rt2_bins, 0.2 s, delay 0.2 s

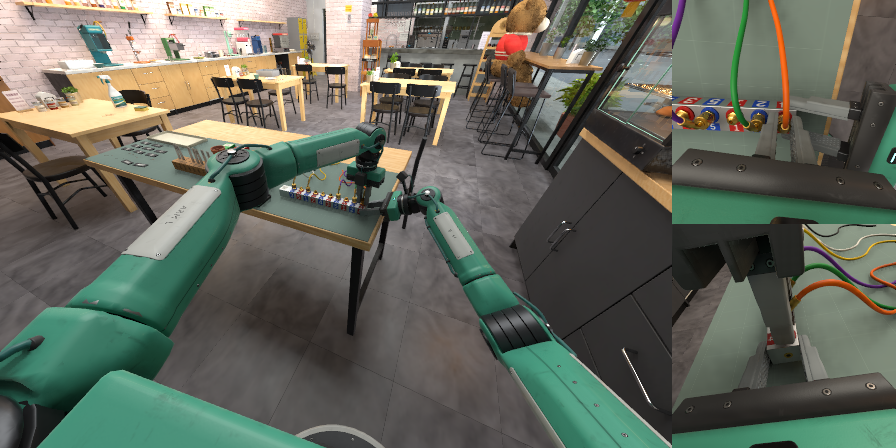R 768 89 20, 12 92 -38, 99 -13 0, 35. L 775 100 49, 0 1 -100, -26 -97 -1, 15. Camera 140 23 473, 74 20 -64, 26 -97 0

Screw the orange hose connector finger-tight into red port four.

0 128 128 128 128 128 128 198 128 129 128 127 127 84 186
